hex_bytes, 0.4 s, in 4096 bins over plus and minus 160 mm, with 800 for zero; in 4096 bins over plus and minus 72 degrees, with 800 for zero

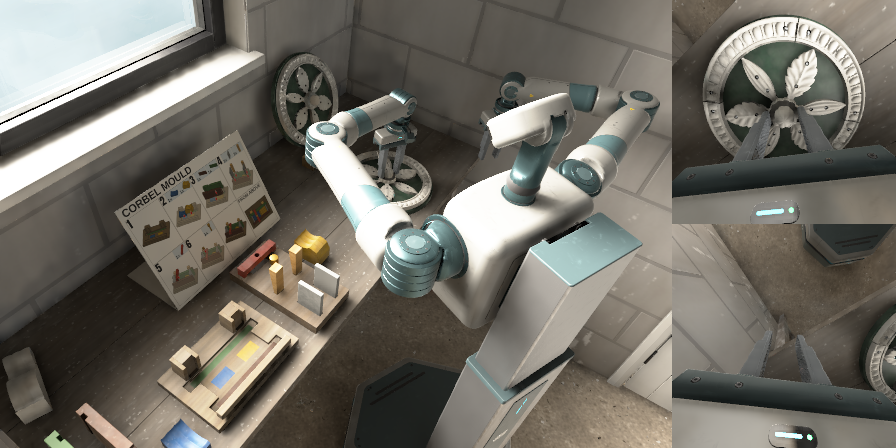R 590 1029 1386, 0 100 0, -97 0 -26, 41. L 247 1060 1305, 0 100 0, -89 0 -46, 48. Base. Camera 1116, 5 71 70, 100 -7 0

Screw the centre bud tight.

800800800800800800AD280B7FD8068017FC5DBF03800800800
